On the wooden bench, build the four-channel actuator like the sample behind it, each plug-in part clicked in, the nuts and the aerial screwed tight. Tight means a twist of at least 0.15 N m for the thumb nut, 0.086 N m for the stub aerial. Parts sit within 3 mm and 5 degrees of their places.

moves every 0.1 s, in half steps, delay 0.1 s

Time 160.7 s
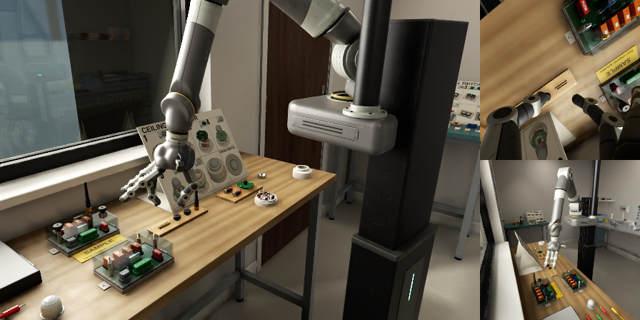C519 R455611492487599499404487477046t500464676i530624657m500533678r470623659e505451487

R510536546498514489500
R507528522499506497500
R504516505
R499508497
hold
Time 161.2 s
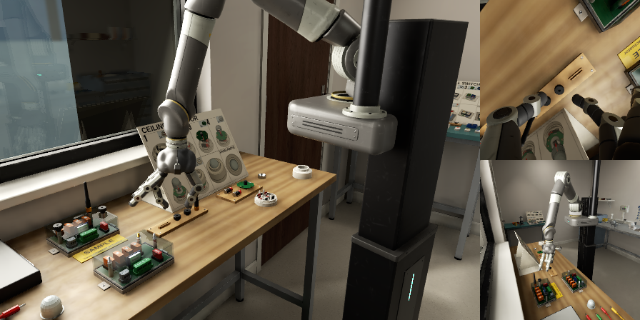C519 R458618500495600499401495486046t500464676i530624657m500533678r470623659e500458490

R499500502
hold
hold
hold
R500514500t500505500m500495500
R500528500
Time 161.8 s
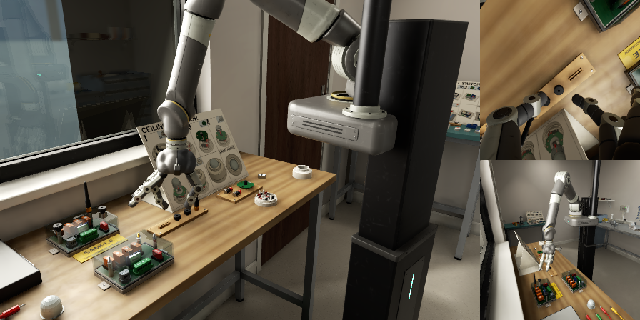C519 R458618501495600499401495486046t500464676i530624657m500533678r470623659e499458490

R500532500t500505500m500495500
R501530498t500503499m500497499
R501522498t500508498i500496504m500489497r500499501
R502516501t500502499i500500501m500497499r500501499
R499508502t500507499i500496503m500491498r500499501
